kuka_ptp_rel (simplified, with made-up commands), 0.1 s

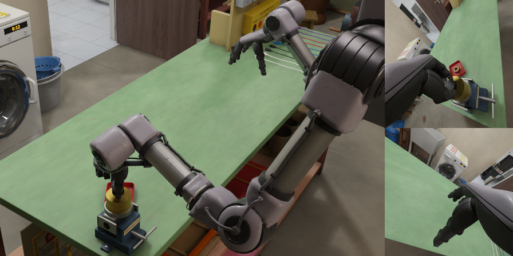R joints 17 1 113 1 -92 1, 530 -276 287, 0 0 -100, 100 0 0, 96, tips 15 -12 123, 26 105 124, 5 106 125, -16 106 122, -40 102 103. L joints 9 23 99 46 -79 -38, 499 326 169, 0 2 -100, -73 69 1, 21, tips 15 -28 124, 22 -65 125, 5 -63 125, -12 -42 56, -28 -40 51. Torso joints 658. Base. Camera -201 990 987, 50 -67 -55, -78 -62 6

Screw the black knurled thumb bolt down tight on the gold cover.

L: PTP_REL {A1 3.98, A2 -0.37, A3 -5.05, A4 3.18, A5 -6.38, A6 -11.03}
L: GRIP(6.3)
